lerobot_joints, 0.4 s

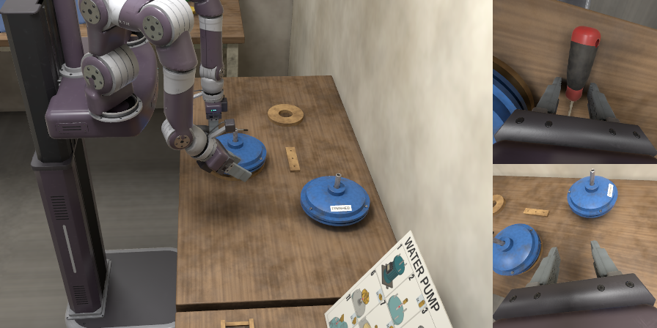R joints 36 5 72 108 127 49 -6, 363 -245 169, 67 25 -70, 35 -94 0, 56. L joints -6 25 80 75 67 0 -59, 310 163 13, 1 0 -100, -3 100 0, 48. Torso joints 814. Base. Camera 261 -1403 1080, 8 79 -61, 100 -9 2
{"right_j1.pos": 36.3, "right_j2.pos": 5.3, "right_j3.pos": 71.6, "right_j4.pos": 108.1, "right_j5.pos": 127.2, "right_j6.pos": 48.7, "right_j7.pos": -5.6, "right_grip.pos": 59, "left_j1.pos": -5.9, "left_j2.pos": 25.2, "left_j3.pos": 79.8, "left_j4.pos": 74.5, "left_j5.pos": 66.8, "left_j6.pos": 0.0, "left_j7.pos": -59.4, "left_grip.pos": 51, "t1.pos": 814.4, "forward.pos": 0.0, "left.pos": 0.0, "turn_left.pos": 0.0}

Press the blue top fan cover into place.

{"right_j1.pos": 36.3, "right_j2.pos": 5.4, "right_j3.pos": 71.6, "right_j4.pos": 108.1, "right_j5.pos": 127.2, "right_j6.pos": 48.8, "right_j7.pos": -5.6, "right_grip.pos": 59, "left_j1.pos": -5.8, "left_j2.pos": 18.1, "left_j3.pos": 66.1, "left_j4.pos": 95.3, "left_j5.pos": 65.6, "left_j6.pos": 0.1, "left_j7.pos": -58.3, "left_grip.pos": 51, "t1.pos": 814.5, "forward.pos": 0.1, "left.pos": 0.0, "turn_left.pos": 0.0}
